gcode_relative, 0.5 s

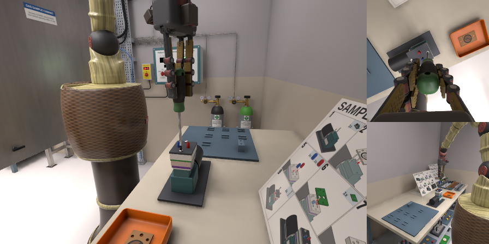R 400 -478 293, 0 -1 -100, -59 -81 1, 30. Camera 426 -908 336, -4 96 -28, 100 3 -3

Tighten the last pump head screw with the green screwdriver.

G91 G1 X2.6 Y1.3 Z-0.2 A-0.4 B0.2 C-57.7 S0.0
